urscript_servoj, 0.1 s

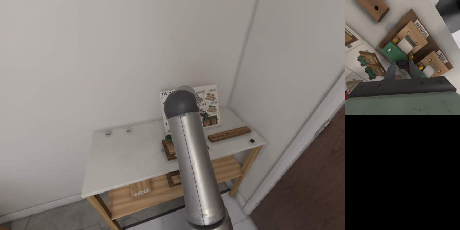R joints -4 42 -32 86 24 58 94, 596 -174 83, 0 -1 -100, -78 62 -1, 34. Torso joints 451. Base. Camera 15 123 677, 77 -25 -59, -31 -95 0
servoj([-0.0656, 0.7295, -0.5577, 1.5081, 0.4193, 1.0204, 1.6441])
rq_move(175)
set_torso([0.451])
set_base([0.000, 0.000, 0.0000])

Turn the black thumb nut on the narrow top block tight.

servoj([0.0084, 0.7019, -0.4413, 1.5114, 0.3303, 0.9955, 1.2164])
